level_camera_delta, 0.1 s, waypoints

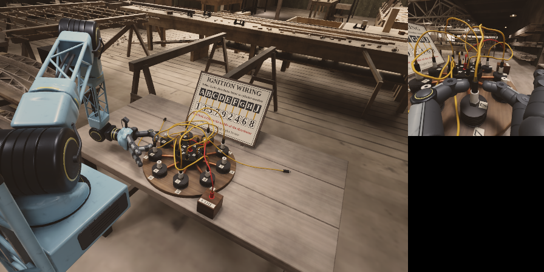R -187 656 882, 96 0 -28, -28 0 -96, 24, tips 0 -25 158, 30 121 160, 0 22 160, -30 122 160. Base. Camera 1621, 3 56 83, 100 -6 0

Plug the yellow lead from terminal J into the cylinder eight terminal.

R467493510499501500499t500501500i500503497m500500500r500503497 B499500500
